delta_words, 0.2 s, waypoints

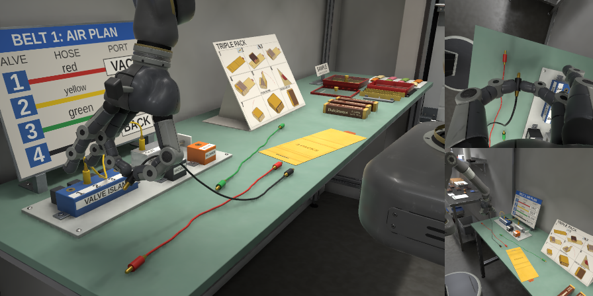R -143 273 633, -19 97 -17, -91 -11 40, 6, tips 0 -17 159, 30 94 176, 0 12 161, -30 101 174. Camera 406, 0 34 94, 100 -1 0

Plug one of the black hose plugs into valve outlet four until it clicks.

R left 13 up 5 away 33 tipaway 10 ccw 1 tipright 5 close 6t500521486i500500500m500468475r500500500
